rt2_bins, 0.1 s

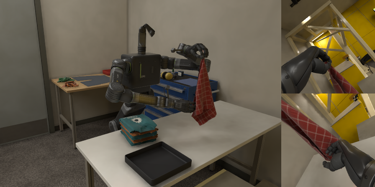R 477 65 1027, -1 99 -14, 100 1 0, 28, tips 15 25 125, 21 68 126, 4 68 125, -13 69 122, -28 71 109. L 514 71 1331, 81 -14 -57, -56 10 -82, 0, tips 16 -46 121, 21 -54 124, 4 -55 125, -12 -51 121, -28 -53 109. Base. Camera 1322 -999 1482, -77 57 -29, 60 80 2

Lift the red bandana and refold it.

0 128 129 128 128 128 133 182 128 128 128 128 128 128 128 128 128 128 128 128 128 128 128 128 128 128 128 128 128 255 128 128 128 128 128 128 128 128 128 128 128 128 128 128 128 128 128 128
